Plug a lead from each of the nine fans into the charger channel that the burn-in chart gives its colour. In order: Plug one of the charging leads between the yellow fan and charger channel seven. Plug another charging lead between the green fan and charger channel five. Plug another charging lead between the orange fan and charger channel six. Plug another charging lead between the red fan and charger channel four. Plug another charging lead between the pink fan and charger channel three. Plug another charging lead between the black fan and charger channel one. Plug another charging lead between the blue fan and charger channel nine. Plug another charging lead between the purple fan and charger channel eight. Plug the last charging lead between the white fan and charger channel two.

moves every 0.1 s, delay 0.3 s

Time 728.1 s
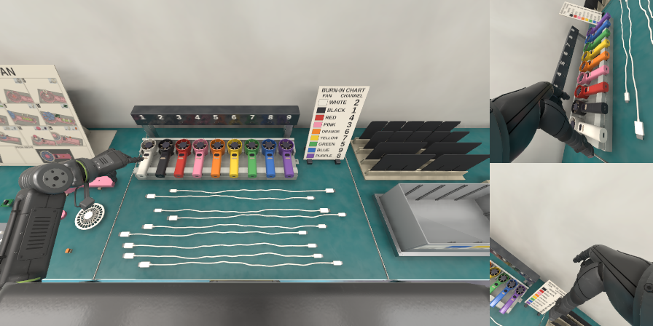C556 R545501354500600500500500600061t513489603i513589604m505536563r491534556l482532550e580483268 L406627328488592536428517432060t513511603i513412604m505464563r491466556l482468550e398606228 E500556

L483508481497498508500
L489504487498499505500
L495502493
hold
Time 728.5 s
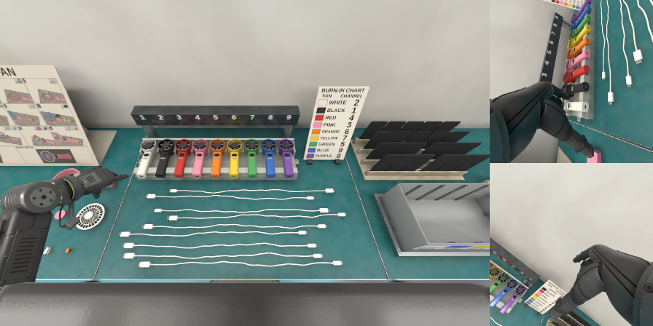C556 R545501354500600500500500600061t513489603i513589604m505536563r491534556l482532550e580483269 L396633319475591532429505430060t513511603i513412604m505464563r491466556l482468550e398604218 E500556

L500500499500500501500
L501499499
hold
hold
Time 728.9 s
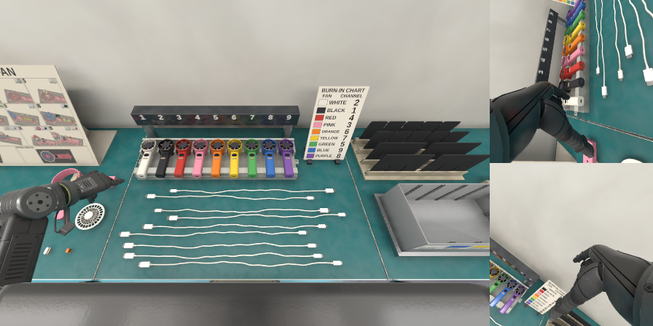C556 R545501354500600500500500600061t513489603i513589604m505536563r491534556l482532550e580483269 L393634315471591530429501429060t513511603i513412604m505464563r491466556l482468550e398603215 E500556

R501500498
R498503499499498500500
R494509501498496500500
R489516503497493499500e501508513
R484524505496490499500e503512518
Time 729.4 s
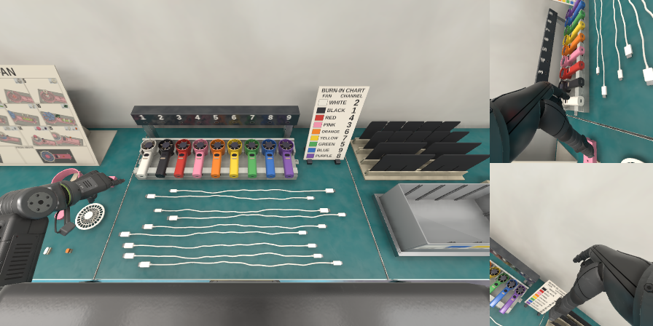C556 R545501354500600500500500600061t513489603i513589604m505536563r491534556l482532550e580483269 L393634315470591530429500429060t513511603i513412604m505464563r491466556l482468550e398603215 E500556

R479530506495487499500e504516523
R475536505494484500500e504520527
R471541504493482501500e505526530
R469545502493479502500e506531532
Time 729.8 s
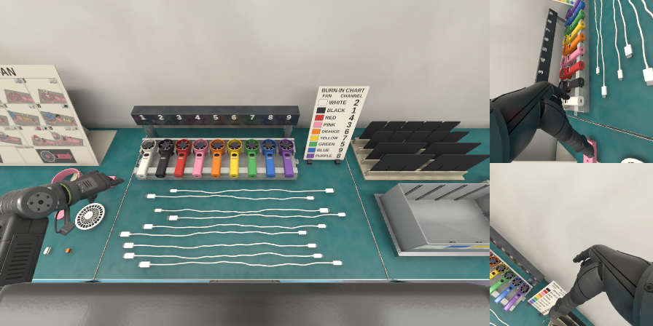C556 R541507356502600496491504599061t513489603i513589604m505536563r491534556l482532550e580485272 L393634315470591530429500429060t513511603i513412604m505464563r491466556l482468550e398603215 E500556

R467547500493477503500e506537534
R467549498494476505500e508543534
R468549495495475507500e509549534
R470548493496475509500e510555532
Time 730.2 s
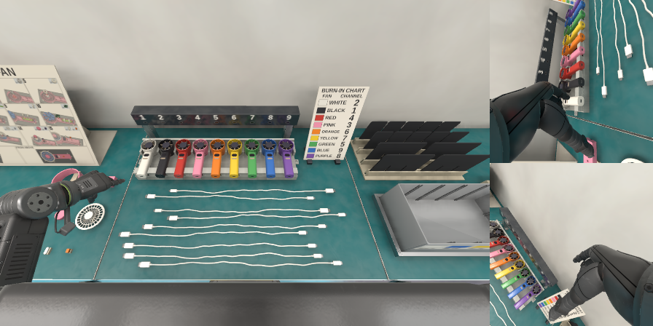C556 R530522357503599488468513594061t513489603i513589604m505536563r491534556l482532550e581493282 L393634315470591530429500429060t513511603i513412604m505464563r491466556l482468550e398603215 E500556

R474545492497476512500e512562528
R480542492499477514500e512566524
R487539493501479516500e513571518
R496537494503482517500e513574512
